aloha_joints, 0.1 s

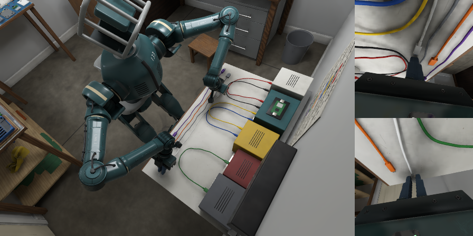R joints 98 49 -121 125 -106 94 -12, 346 -284 34, 0 -46 -89, 100 -1 0, 11. L joints 100 45 -126 125 -107 90 -10, 348 273 20, 3 46 -89, -100 4 -1, 0. Torso joints 343. Base. Camera 673 -354 982, -39 31 -86, 80 58 -15
[1.739, 0.778, -2.191, 2.180, -1.870, 1.564, -0.171, 0.00, 1.712, 0.856, -2.104, 2.189, -1.848, 1.639, -0.202, 0.10, 0.343, 0.000, 0.000, 0.000]

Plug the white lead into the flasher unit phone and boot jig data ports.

[1.729, 0.775, -2.195, 2.172, -1.881, 1.558, -0.168, 0.00, 1.712, 0.856, -2.104, 2.189, -1.849, 1.639, -0.202, 0.00, 0.343, 0.000, 0.000, 0.000]
